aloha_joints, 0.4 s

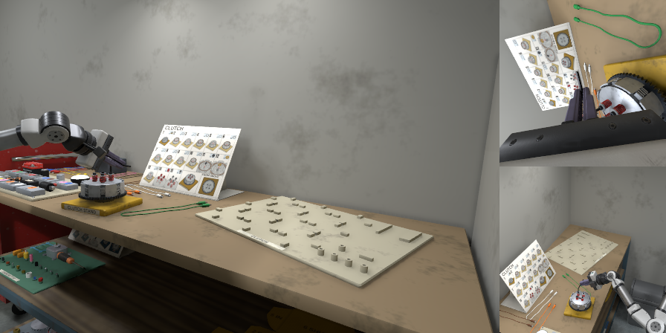R joints -78 62 90 129 153 63 -136, 791 55 148, 85 -7 -51, -51 4 -86, 4. Torso joints 680. Base. Camera 69 -730 299, 90 41 -14, 42 -91 4
[-1.366, 1.080, 1.574, 2.247, 2.674, 1.098, -2.378, 0.04, 0.680, 0.000, 0.000, 0.000]

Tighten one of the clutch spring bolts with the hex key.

[-1.447, 1.160, 1.605, 2.226, 2.463, 0.901, -2.207, 0.00, 0.679, 0.000, 0.000, 0.001]
